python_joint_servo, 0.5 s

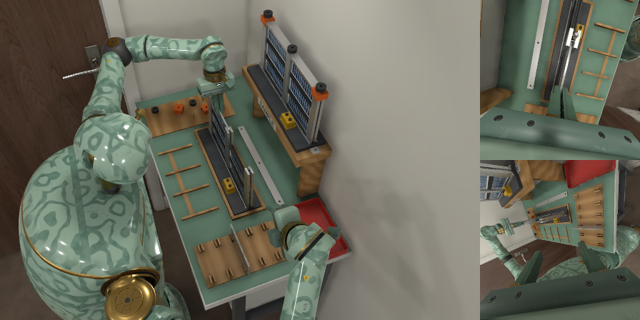R joints 108 59 -72 113 -77 87 -150, 433 -141 326, -3 70 -71, 4 -71 -70, 69. L joints 122 76 -104 106 -107 107 -92, 450 378 188, 1 -22 -98, -100 -5 0, 2. Torso joints 262. Base. Camera 176 -625 1259, 20 58 -79, 95 -32 1
right.servo_j([1.889, 1.033, -1.258, 1.974, -1.338, 1.517, -2.623])
right.gripper.move(0.069)
left.servo_j([2.128, 1.335, -1.812, 1.851, -1.869, 1.872, -1.602])
left.gripper.move(0.002)
torso.move(0.262)
base.move(0.000, 0.000, 0.000)

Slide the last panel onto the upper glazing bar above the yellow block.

left.servo_j([2.152, 1.331, -1.800, 1.855, -1.874, 1.913, -1.607])
left.gripper.move(0.030)
